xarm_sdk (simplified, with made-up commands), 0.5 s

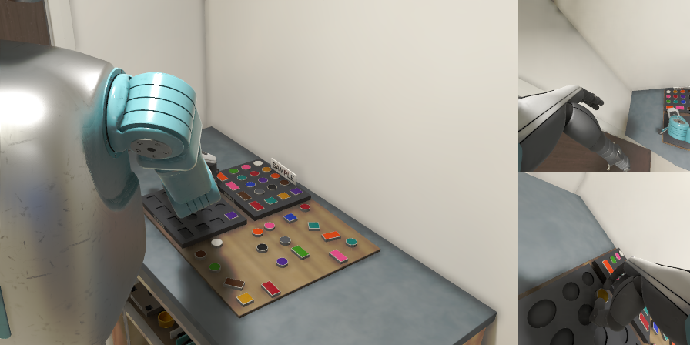R 572 -197 25, -5 -9 -99, 82 -57 1, 11, tips 18 28 107, 18 64 108, 6 45 63. L 473 -8 598, 0 0 -100, -100 0 0, 96, tips 15 12 123, 21 -106 124, 4 -106 125. Base. Camera -668 -440 830, 86 7 -51, 10 -99 3
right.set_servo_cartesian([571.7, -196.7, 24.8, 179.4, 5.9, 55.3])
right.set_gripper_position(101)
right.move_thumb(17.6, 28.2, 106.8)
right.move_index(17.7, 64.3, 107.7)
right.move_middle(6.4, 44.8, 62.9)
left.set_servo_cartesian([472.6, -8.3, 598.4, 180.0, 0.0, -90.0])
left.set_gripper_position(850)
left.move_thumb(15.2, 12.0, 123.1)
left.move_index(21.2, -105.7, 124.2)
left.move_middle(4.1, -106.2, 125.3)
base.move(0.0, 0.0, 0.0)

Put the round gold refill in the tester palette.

right.set_servo_cartesian([572.9, -196.3, 20.7, 179.4, 5.9, 55.3])
right.set_gripper_position(0)
right.move_thumb(18.3, 33.5, 104.2)
right.move_index(18.7, 58.0, 105.2)
right.move_middle(6.5, 44.8, 62.8)
